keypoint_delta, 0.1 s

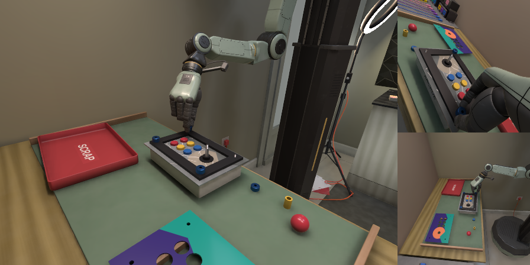R -25 270 658, -1 100 0, -33 0 -94, 7, tips 19 38 149, 21 74 150, 8 54 76, -14 51 68. Base. Camera 1166, 1 41 91, 100 -3 0

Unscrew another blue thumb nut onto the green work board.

R499500500494500495510500505t501511497i502489496m500499500r500500500 B500500500
